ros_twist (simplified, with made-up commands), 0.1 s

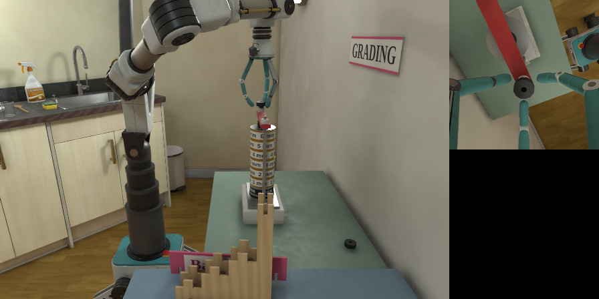R 484 -215 354, 0 0 -100, -57 82 0, 46, tips 0 -29 199, 25 15 199, -26 15 199. Base. Camera 356 -1303 569, 0 95 -33, 100 -1 -2

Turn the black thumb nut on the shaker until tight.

twist: {linear: {x: 0.000, y: 0.000, z: 0.000}, angular: {x: 0.00, y: -0.04, z: 2.12}}
gripper: {position: 0.046}
thumb: {thumb_x: 0.000, thumb_y: 0.000, thumb_z: 0.000}
index: {index_x: 0.000, index_y: 0.000, index_z: 0.000}
middle: {middle_x: 0.000, middle_y: 0.000, middle_z: 0.000}
cmd_vel: {linear: {x: 0.000, y: 0.000}, angular: {z: 0.00}}
